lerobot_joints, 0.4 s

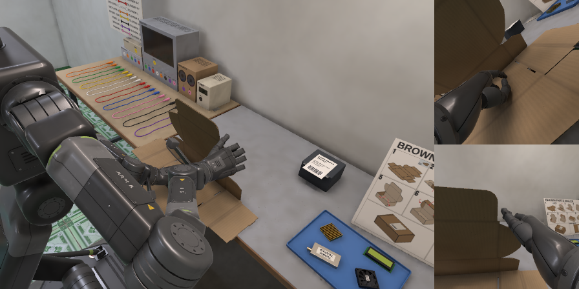R joints 7 79 -47 129 -35 -42 141, 417 -281 970, 58 43 -69, 81 -38 44, 0, tips 64 96 80, 23 79 104, 5 84 111, -13 79 106, -32 69 92. L joints 27 -3 -86 85 -27 -74 79, 344 -177 789, 30 -9 -95, -92 25 -31, 0, tips 33 -78 95, 29 -111 120, 5 -41 64, -10 -38 59, -22 -38 55. Torso joints 366. Base. Camera -86 -734 1555, 57 54 -61, 72 -69 6
{"right_j1.pos": 7.0, "right_j2.pos": 79.2, "right_j3.pos": -46.7, "right_j4.pos": 129.1, "right_j5.pos": -34.5, "right_j6.pos": -42.0, "right_j7.pos": 140.8, "right_grip.pos": 0, "right_thumb_x.pos": 64.5, "right_thumb_y.pos": 95.7, "right_thumb_z.pos": 80.1, "right_index_x.pos": 22.7, "right_index_y.pos": 79.0, "right_index_z.pos": 104.3, "right_middle_x.pos": 5.1, "right_middle_y.pos": 84.3, "right_middle_z.pos": 111.2, "right_ring_x.pos": -13.4, "right_ring_y.pos": 79.1, "right_ring_z.pos": 106.1, "right_little_x.pos": -31.8, "right_little_y.pos": 69.1, "right_little_z.pos": 91.5, "left_j1.pos": 27.4, "left_j2.pos": -3.5, "left_j3.pos": -85.8, "left_j4.pos": 84.7, "left_j5.pos": -26.7, "left_j6.pos": -73.7, "left_j7.pos": 78.6, "left_grip.pos": 0, "left_thumb_x.pos": 33.0, "left_thumb_y.pos": -78.1, "left_thumb_z.pos": 94.7, "left_index_x.pos": 29.2, "left_index_y.pos": -111.5, "left_index_z.pos": 120.5, "left_middle_x.pos": 5.3, "left_middle_y.pos": -40.6, "left_middle_z.pos": 63.6, "left_ring_x.pos": -10.1, "left_ring_y.pos": -37.5, "left_ring_z.pos": 59.1, "left_little_x.pos": -21.9, "left_little_y.pos": -37.5, "left_little_z.pos": 54.8, "t1.pos": 366.3, "forward.pos": 0.0, "left.pos": 0.0, "turn_left.pos": 0.0}

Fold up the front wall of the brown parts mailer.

{"right_j1.pos": -11.7, "right_j2.pos": 78.8, "right_j3.pos": -51.5, "right_j4.pos": 128.1, "right_j5.pos": -73.9, "right_j6.pos": -58.1, "right_j7.pos": 163.0, "right_grip.pos": 0, "right_thumb_x.pos": 64.6, "right_thumb_y.pos": 95.7, "right_thumb_z.pos": 80.1, "right_index_x.pos": 22.7, "right_index_y.pos": 80.0, "right_index_z.pos": 105.3, "right_middle_x.pos": 5.1, "right_middle_y.pos": 84.2, "right_middle_z.pos": 111.1, "right_ring_x.pos": -13.7, "right_ring_y.pos": 78.1, "right_ring_z.pos": 106.0, "right_little_x.pos": -31.8, "right_little_y.pos": 69.0, "right_little_z.pos": 91.6, "left_j1.pos": 27.3, "left_j2.pos": -3.6, "left_j3.pos": -85.7, "left_j4.pos": 84.2, "left_j5.pos": -25.5, "left_j6.pos": -73.9, "left_j7.pos": 78.0, "left_grip.pos": 0, "left_thumb_x.pos": 33.0, "left_thumb_y.pos": -78.1, "left_thumb_z.pos": 94.7, "left_index_x.pos": 28.2, "left_index_y.pos": -99.4, "left_index_z.pos": 124.8, "left_middle_x.pos": 5.3, "left_middle_y.pos": -40.7, "left_middle_z.pos": 63.6, "left_ring_x.pos": -10.2, "left_ring_y.pos": -37.6, "left_ring_z.pos": 58.9, "left_little_x.pos": -21.6, "left_little_y.pos": -37.5, "left_little_z.pos": 54.8, "t1.pos": 366.1, "forward.pos": 0.1, "left.pos": 0.1, "turn_left.pos": 0.0}
